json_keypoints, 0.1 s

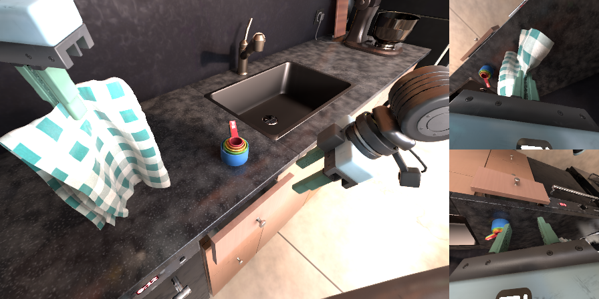R 381 -218 1066, 27 43 -86, -85 53 -1, 55. L 418 125 1238, 17 0 -99, 33 94 6, 3. Base. Head -12 44. Camera 161 -17 1380, 71 -15 -69, -21 -98 0
{"right": {"points": [348.5, -268.9, 1169.2, 412.8, -237.4, 1065.9, 349.2, -198.0, 1065.4]}, "left": {"points": [398.0, 125.1, 1356.7, 422.2, 136.4, 1239.1, 414.4, 114.3, 1237.8]}, "base": [0.0, 0.0, 0.000], "head": [-0.208, 0.766]}

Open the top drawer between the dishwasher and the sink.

{"right": {"points": [348.9, -268.5, 1169.1, 413.2, -237.1, 1065.8, 349.5, -197.7, 1065.3]}, "left": {"points": [398.1, 125.5, 1356.6, 422.5, 136.7, 1239.1, 414.6, 114.4, 1237.7]}, "base": [-9.8, 11.1, -0.121]}
